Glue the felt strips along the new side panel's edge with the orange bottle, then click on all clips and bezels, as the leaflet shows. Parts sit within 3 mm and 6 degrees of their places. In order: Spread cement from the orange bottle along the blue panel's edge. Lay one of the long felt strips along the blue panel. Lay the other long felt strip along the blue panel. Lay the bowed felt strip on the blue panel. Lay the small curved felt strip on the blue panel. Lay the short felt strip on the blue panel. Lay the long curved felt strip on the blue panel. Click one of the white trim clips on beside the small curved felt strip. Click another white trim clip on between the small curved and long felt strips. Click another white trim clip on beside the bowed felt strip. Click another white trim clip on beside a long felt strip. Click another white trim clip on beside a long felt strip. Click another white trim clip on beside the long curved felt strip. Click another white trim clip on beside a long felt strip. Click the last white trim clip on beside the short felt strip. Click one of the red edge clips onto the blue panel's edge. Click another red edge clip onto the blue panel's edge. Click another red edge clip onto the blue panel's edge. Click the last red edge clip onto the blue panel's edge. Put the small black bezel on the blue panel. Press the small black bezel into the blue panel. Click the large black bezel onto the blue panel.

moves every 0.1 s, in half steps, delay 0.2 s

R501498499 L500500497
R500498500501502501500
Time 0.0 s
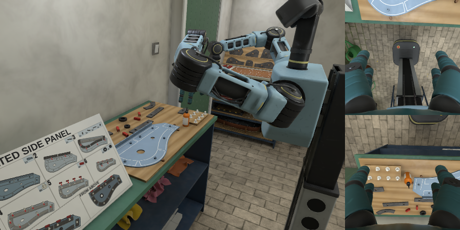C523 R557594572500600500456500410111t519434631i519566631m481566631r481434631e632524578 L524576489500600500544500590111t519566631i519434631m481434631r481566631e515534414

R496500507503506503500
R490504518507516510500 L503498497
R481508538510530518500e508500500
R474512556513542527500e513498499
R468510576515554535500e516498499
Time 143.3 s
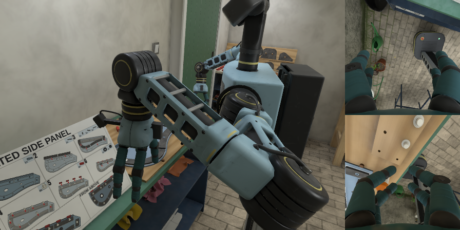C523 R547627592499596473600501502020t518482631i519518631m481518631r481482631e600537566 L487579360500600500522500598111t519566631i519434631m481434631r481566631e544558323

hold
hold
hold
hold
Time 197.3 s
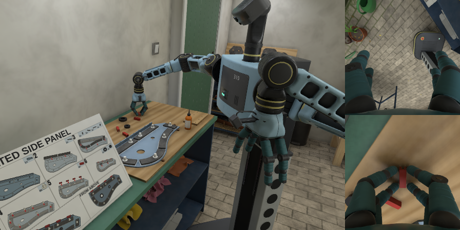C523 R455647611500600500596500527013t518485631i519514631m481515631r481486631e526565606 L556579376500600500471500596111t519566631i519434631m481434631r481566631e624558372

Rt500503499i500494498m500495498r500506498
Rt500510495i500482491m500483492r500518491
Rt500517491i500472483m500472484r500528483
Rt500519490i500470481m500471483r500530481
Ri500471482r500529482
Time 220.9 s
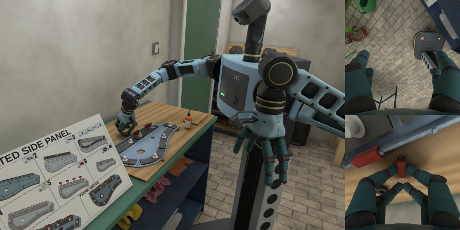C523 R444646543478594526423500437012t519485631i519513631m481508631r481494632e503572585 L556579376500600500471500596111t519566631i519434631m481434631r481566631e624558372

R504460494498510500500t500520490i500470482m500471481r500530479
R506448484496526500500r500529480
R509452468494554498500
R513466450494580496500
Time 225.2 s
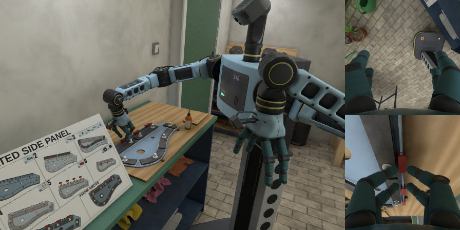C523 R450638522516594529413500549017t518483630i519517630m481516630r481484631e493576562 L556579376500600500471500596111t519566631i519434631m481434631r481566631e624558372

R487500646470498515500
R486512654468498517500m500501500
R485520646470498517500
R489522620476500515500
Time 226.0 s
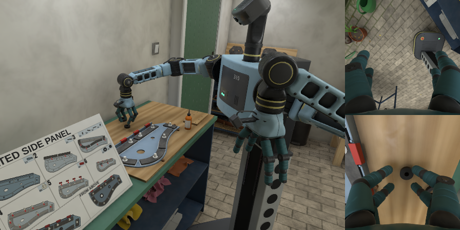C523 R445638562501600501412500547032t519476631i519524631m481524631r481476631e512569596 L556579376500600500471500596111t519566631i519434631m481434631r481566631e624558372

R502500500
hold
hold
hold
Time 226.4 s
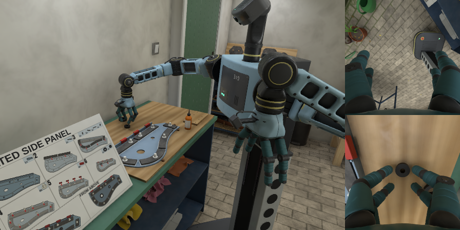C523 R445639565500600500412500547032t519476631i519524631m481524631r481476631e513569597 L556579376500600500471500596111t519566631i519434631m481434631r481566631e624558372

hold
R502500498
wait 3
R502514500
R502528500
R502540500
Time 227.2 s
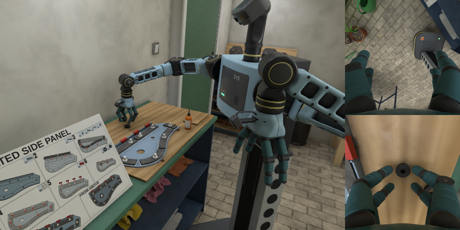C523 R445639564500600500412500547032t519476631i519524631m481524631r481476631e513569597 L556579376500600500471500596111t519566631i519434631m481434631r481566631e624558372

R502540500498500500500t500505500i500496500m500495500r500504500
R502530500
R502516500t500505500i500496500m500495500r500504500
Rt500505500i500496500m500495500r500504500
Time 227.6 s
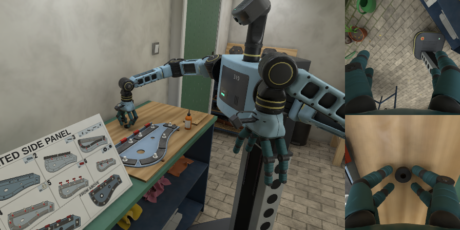C523 R445645564500600500412500547031t519476631i519524631m481524631r481477631e512571596 L556579376500600500471500596111t519566631i519434631m481434631r481566631e624558372

Rt500505500i500496500m500495500r500504500
R502500500t500505500i500496500m500495500r500504500
Rt500505500i500496500m500495500r500504500
Rt500505500i500496500m500495500r500504500
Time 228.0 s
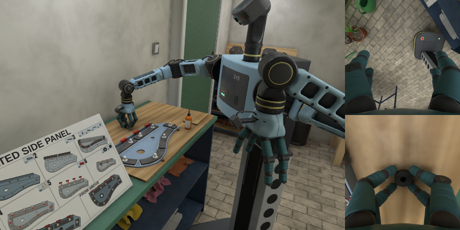C523 R445647564500600499412500547019t519483631i519519631m481517631r481482631e512572595 L556579376500600500471500596111t519566631i519434631m481434631r481566631e624558372

Rt499500500i500496500m500499500r500504500
Ri500496500m500501500r500504500
Rt500498500i500496501r500504501
Ri500498500r500499500
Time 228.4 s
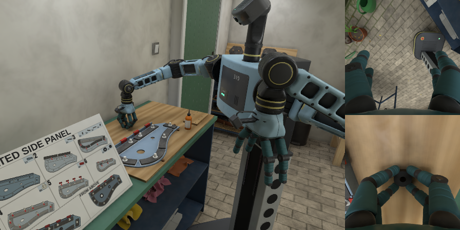C523 R445648564500600499412500547010t519488631i519514631m481514631r481486631e512572595 L556579376500600500471500596111t519566631i519434631m481434631r481566631e624558372

Rt500504499i500497499m500493498r500503499
R502494500t500508498i500492496m500488496r500508496
R502484500t500510496i500488494m500485494r500513494
R506464498i500488494m500488495
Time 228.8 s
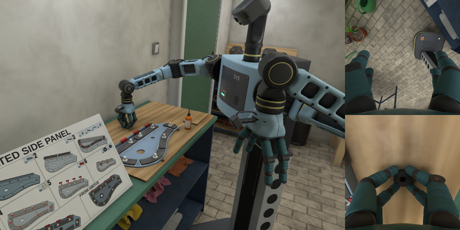C523 R445648564500600499412500547010t519486631i519512631m481514631r481487631e512572595 L556579376500600500471500596111t519566631i519434631m481434631r481566631e624558372

R516448490
R549446463t499507497
R583458438m500488495
R610474417
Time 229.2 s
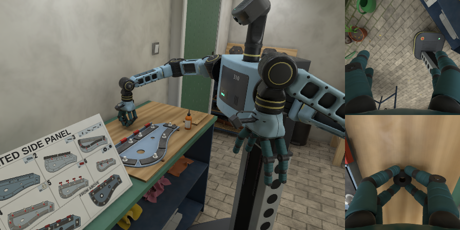C523 R446643563500600499412500547006t519489630i519511630m481512631r481488630e513570597 L556579376500600500471500596111t519566631i519434631m481434631r481566631e624558372

R622488409
R628500405
R624506407
R604512422
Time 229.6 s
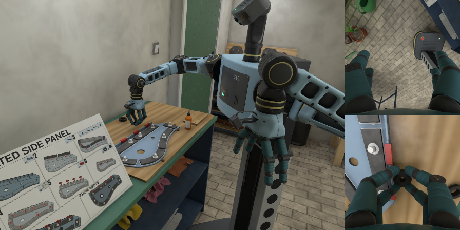C523 R462637551499600500412499547006t519488630i519511630m481512631r481488630e518567601 L556579376500600500471500596111t519566631i519434631m481434631r481566631e624558372

R577514442
R545512467
hold
hold
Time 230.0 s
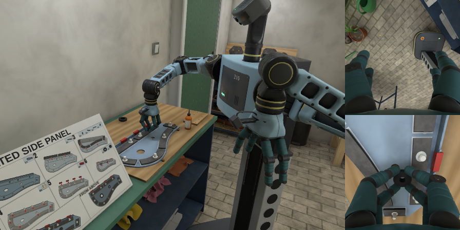C523 R480638537499600500412499547006t519488630i519511630m481512631r481488630e519568601 L556579376500600500471500596111t519566631i519434631m481434631r481566631e624558372

hold
hold
hold
hold
R500500502
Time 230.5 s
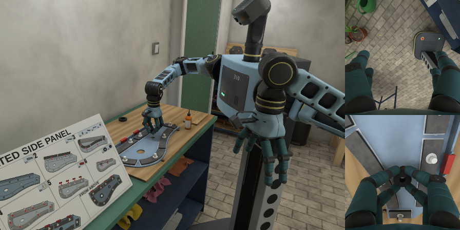C523 R483639535500600499412500547006t519488630i519511630m481512631r481488630e519569601 L556579376500600500471500596111t519566631i519434631m481434631r481566631e624558372

hold
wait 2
R500516502502498500500
R500530502
R500538502
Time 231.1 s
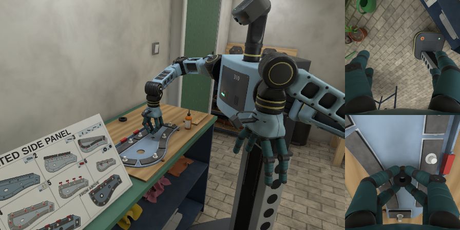C523 R483639535500600499412500547006t519488630i519511630m481512631r481488630e519569601 L556579376500600500471500596111t519566631i519434631m481434631r481566631e624558372

R500532502t500505498i500492497m500491496r500509497
R500522502t500502499i500497499m500497499r500503499
R502512502t500499500i500501500m500501500r500499500
Rt500497500i500503500m500503500r500497500
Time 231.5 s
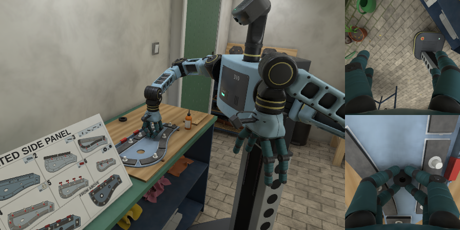C523 R482646535500600500411500547007t519488630i519511630m481512631r481488630e518571600 L556579376500600500471500596111t519566631i519434631m481434631r481566631e624558372

R502500502t500495500i500505500m500505500r500495500
R502492502t500493500i500507500m500507500r500493500
R502486500i500507500r500494500
R502476502502500500500i500504500r500497500
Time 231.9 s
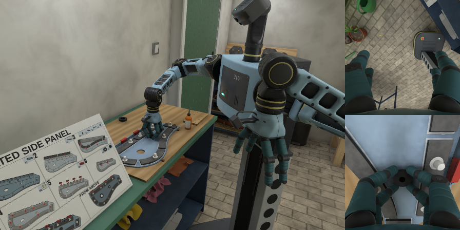C523 R482647535500600500411500546015t519484630i519515631m481516631r481484631e518571600 L556579376500600500471500596111t519566631i519434631m481434631r481566631e624558372

R502470504m500501500
R504474506508500496500e492492496
R506484510512500494500t500504500i500496500m500495500r500504500e488496492
R506494512514500492500e484500488
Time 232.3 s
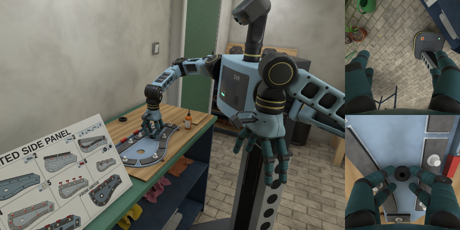C523 R483643536500600501411500546024t519480631i519520631m481520631r481480631e518570600 L556579376500600500471500596111t519566631i519434631m481434631r481566631e624558372

R506498512514500492500m500495500r500504500
R508500512514500492500t500504500i500496500m500495500r500504500
R508500512514500494500i500496500m500497500r500504500
R506506510512500496500t499500500i500500501m500499500r500501500
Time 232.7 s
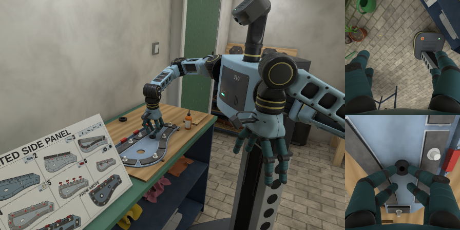C523 R484641538505599509411500546017t519483631i519517631m481515631r481484631e516570599 L556579376500600500471500596111t519566631i519434631m481434631r481566631e624558372

R504510506t500503499i500495498m500494498r500505498
R502516504504500498500t500502500i500498500m500499500r500501500
R502518502t500502500i500496499m500496499r500504499
R502518500t500504498i500492497m500492497r500508497
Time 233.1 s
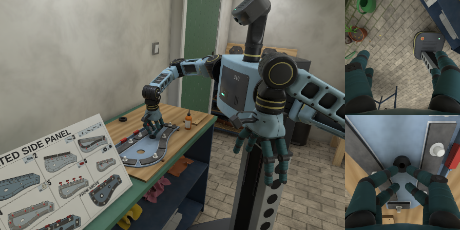C523 R484643539508599515411500546010t519486630i519513630m481511630r481488630e514571597 L556579376500600500471500596111t519566631i519434631m481434631r481566631e624558372

R502520500t500507497i500488495m500488495r500512495
Ri500489496
hold
Rt500502500i500497499m500494497
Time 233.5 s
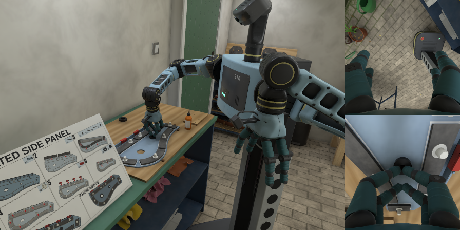C523 R485644539508599515411500546000t519491628i519506627m481506629r481493628e514572597 L556579376500600500471500596111t519566631i519434631m481434631r481566631e624558372

Rr500506498
Ri500496499
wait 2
R498502502500500500500
Ri500496498
Rt500503500
Rr500506497
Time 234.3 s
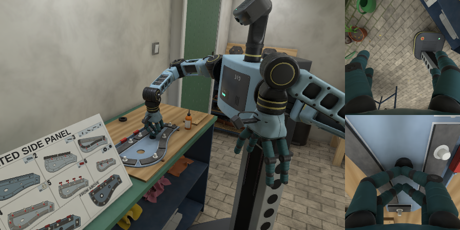C523 R485644539508599515411500546000t518492627i519504628m481506629r481493629e514572597 L557579376500600500471500596111t519566631i519434631m481434631r481566631e624558372

hold
R500500502t501496503i500509503m500508502r500493502
R498488506502502500500t501494503
R492474512502504500500t501484503i500516503m500516502r500485502
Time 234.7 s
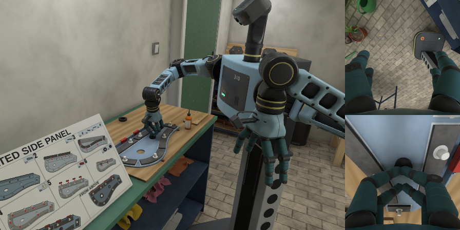C523 R485644539508599514411501546000t518491628i519504628m481506629r481494629e514572597 L556579376500600500471500596111t519566631i519434631m481434631r481566631e624558372

R479458528t500473501i500524501m500524501r500476501
R457454549498502502500t500479500i500522501m500522501r500478501
R426464578494500504500t500489499m500515500
R402480600492500506500m500506500r500493500
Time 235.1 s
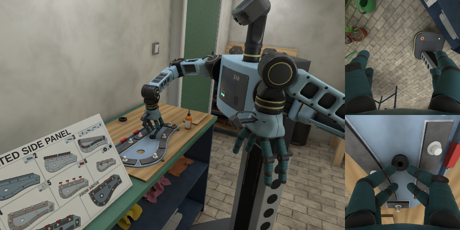C523 R483641540508598515412500547027t519476632i519519631m481520631r481480631e515570598 L556579376500600500471500596111t519566631i519434631m481434631r481566631e624558372

R385492617490500506500m500502500r500498500
R381500623490500506500
R383502621490500508500
R387506617490500508500
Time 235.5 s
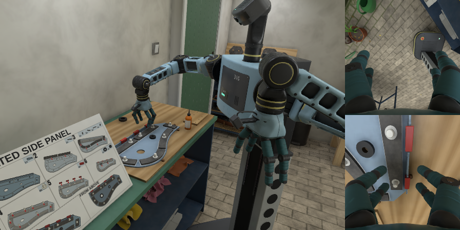C523 R468636556506599511412501547052t519465631i519534631m481534631r481466631e518566602 L556579376500600500471500596111t519566631i519434631m481434631r481566631e624558372

R387510617490500508500
R393516610492500508500
R416518588494500508500
R445516559
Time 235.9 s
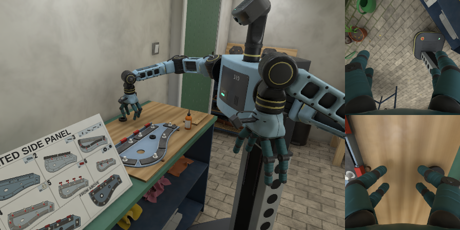C523 R447637576504600503412502547053t519465631i519534631m481534631r481466631e516567599 L556579376500600500471500596111t519566631i519434631m481434631r481566631e624558372

R473510531
hold
hold
hold
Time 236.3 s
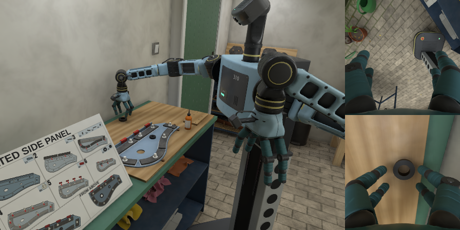C523 R435640589501600500412501547053t519465631i519534631m481534631r481466631e509570593 L556579376500600500471500596111t519566631i519434631m481434631r481566631e624558372

hold
R502512496
R502526494498500502500
R502538494
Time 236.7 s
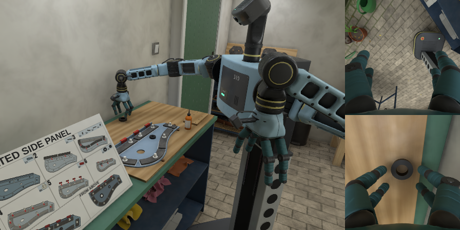C523 R434640589500600501412500547053t519465631i519534631m481534631r481466631e509571593 L556579376500600500471500596111t519566631i519434631m481434631r481566631e624558372

R502538498t500505500i500495500m500495500r500505500
R502530498
R502516500t500505500i500495500m500495500r500505500
Rt500505500i500495500m500495500r500505500
